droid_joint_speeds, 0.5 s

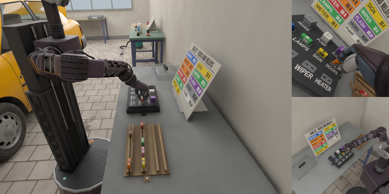R joints 102 32 -115 118 50 -59 83, 487 -26 66, 2 -1 -100, 94 33 1, 4, tips 13 30 104, 20 46 105, 5 46 105, -8 35 47, -18 35 43. Torso joints 619. Base. Camera 698 -755 526, -22 83 -51, 97 24 -2

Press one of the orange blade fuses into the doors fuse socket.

[-0.07, -0.01, -0.02, -0.03, -0.09, 0.01, 0.02, 1.00, 0.007, 0.023, -0.024, -0.002, -0.014, -0.011, -0.002, -0.013, -0.012, -0.001, 0.002, -0.001, 0.000, 0.000, -0.002, 0.000, 0.000, 0.000, 0.000]
